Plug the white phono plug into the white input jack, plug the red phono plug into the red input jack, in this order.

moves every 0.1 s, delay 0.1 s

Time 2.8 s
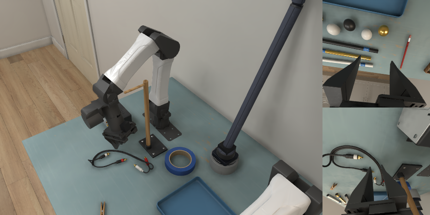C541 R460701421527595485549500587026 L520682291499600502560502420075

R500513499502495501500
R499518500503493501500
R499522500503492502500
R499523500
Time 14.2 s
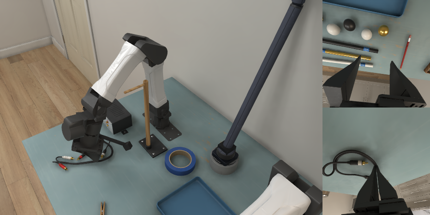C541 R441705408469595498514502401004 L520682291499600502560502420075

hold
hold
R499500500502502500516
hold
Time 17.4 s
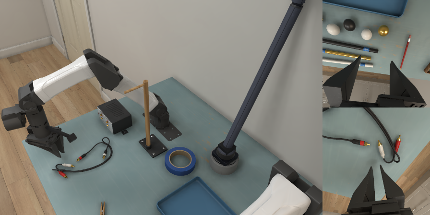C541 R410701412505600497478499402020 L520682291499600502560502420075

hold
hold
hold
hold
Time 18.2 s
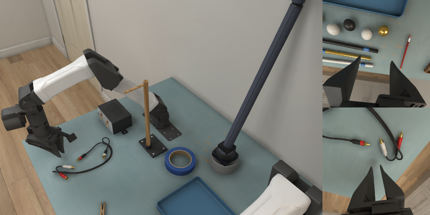C541 R410701412505600497478499402020 L520682291499600502560502420075

hold
hold
hold
hold
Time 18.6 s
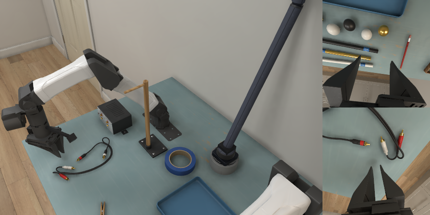C541 R410701412505600497478499402020 L520682291499600502560502420075

hold
hold
hold
hold
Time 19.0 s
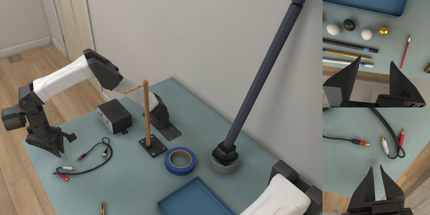C541 R410701412505600497478499402020 L520682291499600502560502420075

hold
hold
hold
hold
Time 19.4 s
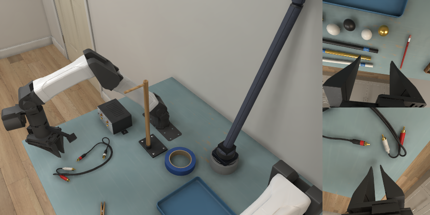C541 R410701412505600497478499402020 L520682291499600502560502420075

hold
hold
hold
hold
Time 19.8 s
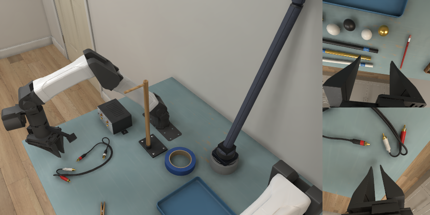C541 R410701412505600497478499402020 L520682291499600502560502420075

hold
hold
hold
hold
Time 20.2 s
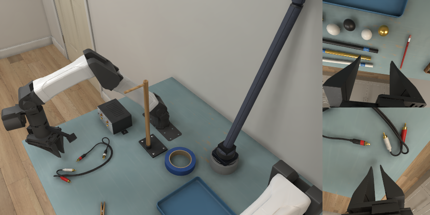C541 R410701412505600497478499402020 L520682291499600502560502420075

hold
hold
hold
hold
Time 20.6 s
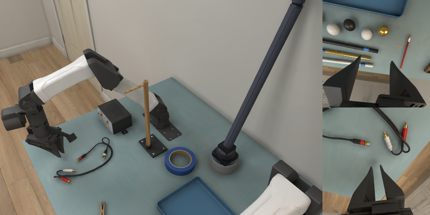C541 R410701412505600497478499402020 L520682291499600502560502420075

hold
hold
hold
hold
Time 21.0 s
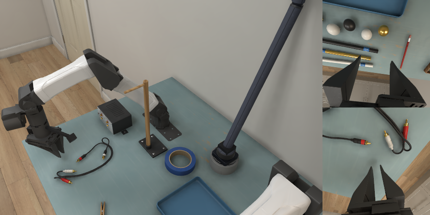C541 R410701412505600497478499402020 L520682291499600502560502420075

hold
hold
hold
hold
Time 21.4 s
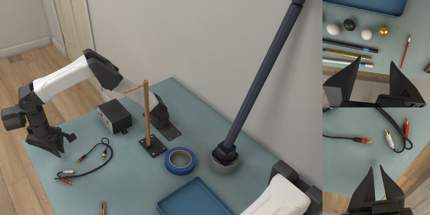C541 R410701412505600497478499402020 L520682291499600502560502420075

hold
hold
hold
hold
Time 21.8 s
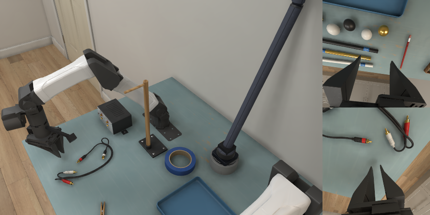C541 R410701412505600497478499402020 L520682291499600502560502420075

hold
hold
hold
hold
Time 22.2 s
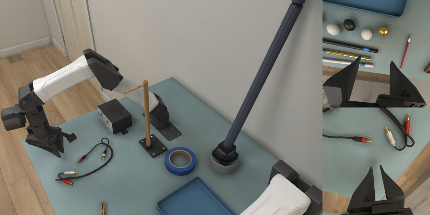C541 R410701412505600497478499402020 L520682291499600502560502420075

hold
hold
hold
hold
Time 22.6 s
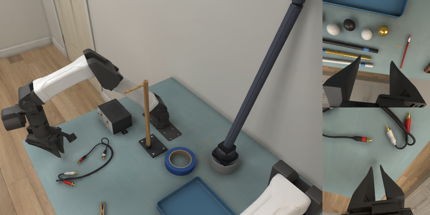C541 R410701412505600497478499402020 L520682291499600502560502420075

hold
hold
hold
hold
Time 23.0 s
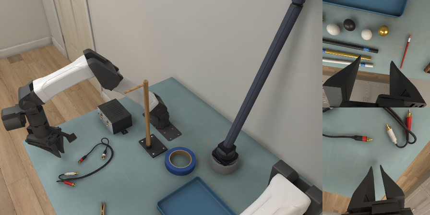C541 R410701412505600497478498402020 L520682291499600502560502420075

hold
hold
hold
hold
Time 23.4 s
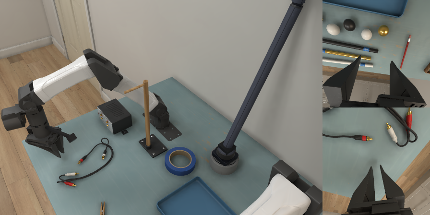C541 R410701412505600497478498402020 L520682291499600502560502420075

hold
hold
hold
hold
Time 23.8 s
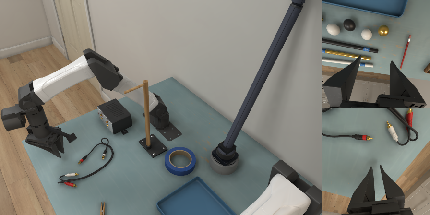C541 R410701412505600497478498402020 L520682291499600502560502420075

hold
hold
hold
hold
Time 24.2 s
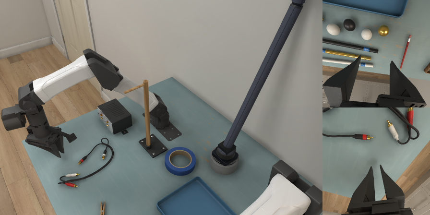C541 R410701412505600497478498402020 L520682291499600502560502420075

hold
hold
hold
hold
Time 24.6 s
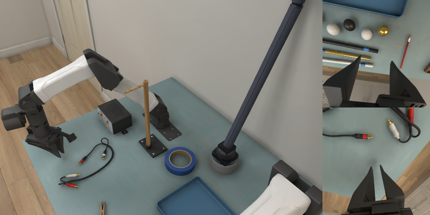C541 R410701412505600497478498402020 L520682291499600502560502420075

hold
hold
hold
hold
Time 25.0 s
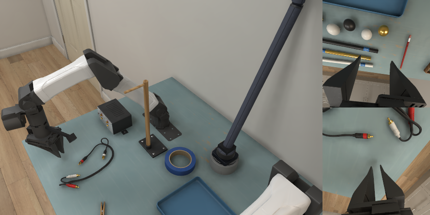C541 R410701412505600497478498402020 L520682291499600502560502420075

hold
hold
hold
hold
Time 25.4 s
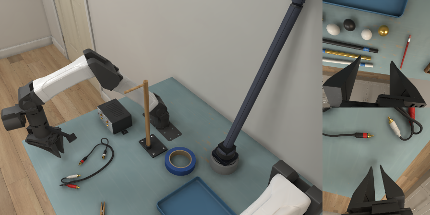C541 R410701412505600497478498402020 L520682291499600502560502420075

hold
hold
hold
hold
